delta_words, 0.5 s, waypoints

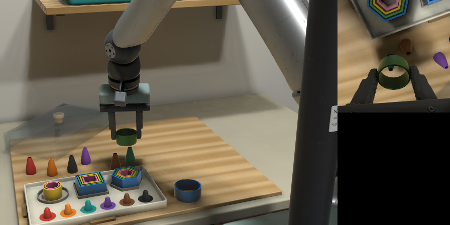R -101 439 1049, -2 98 21, -100 0 -8, 48. Base. Camera 537, 0 35 94, 100 0 0

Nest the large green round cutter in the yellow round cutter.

R left 125 down 6 near 131 tipaway 0 close 5
